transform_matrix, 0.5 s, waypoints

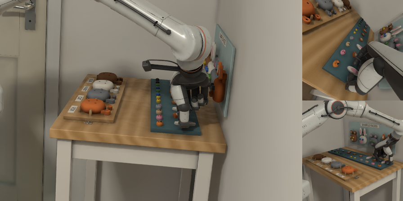R 649 -358 2, 13 -5 -99, 38 92 0, 18, tips 24 40 155, 24 95 158, 9 62 105, -14 57 94, -30 55 85. Base. Camera 6 -1567 460, 39 88 -28, 92 -38 8
matrix: -0.916 0.382 0.125 0.649 0.379 0.924 -0.051 -0.358 -0.135 0.000 -0.991 0.002; gripper: 0.018; thumb: 0.024 0.040 0.155; index: 0.024 0.095 0.158; middle: 0.009 0.062 0.105; ring: -0.014 0.057 0.094; little: -0.030 0.055 0.085
base: 0.000 0.000 0.000

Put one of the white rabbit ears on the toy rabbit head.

matrix: -0.913 0.390 0.122 0.648 0.387 0.921 -0.054 -0.358 -0.133 -0.002 -0.991 0.001; gripper: 0.007; thumb: 0.024 0.044 0.155; index: 0.026 0.083 0.157; middle: 0.009 0.062 0.106
base: 0.000 -0.001 0.000
